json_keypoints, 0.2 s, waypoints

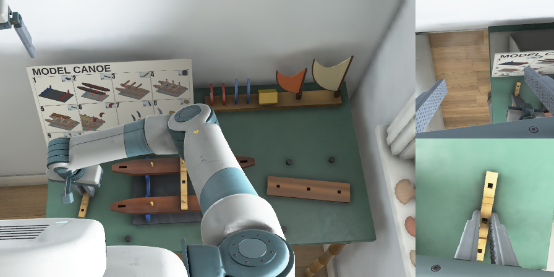R 473 106 13, 0 1 -100, 26 96 0, 15. L 711 219 359, 0 0 -100, 0 -100 0, 128. Base. Camera -23 -158 1362, 41 -6 -91, -15 -99 0
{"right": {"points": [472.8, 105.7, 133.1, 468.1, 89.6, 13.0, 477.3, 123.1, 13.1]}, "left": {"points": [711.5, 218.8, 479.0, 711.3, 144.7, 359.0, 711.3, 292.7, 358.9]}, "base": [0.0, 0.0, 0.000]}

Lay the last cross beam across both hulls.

{"right": {"points": [473.2, 101.8, 150.0, 470.4, 92.7, 30.0, 475.5, 112.0, 30.0]}, "left": {"points": [711.6, 219.0, 478.9, 711.3, 144.9, 358.9, 711.3, 292.9, 358.8]}}
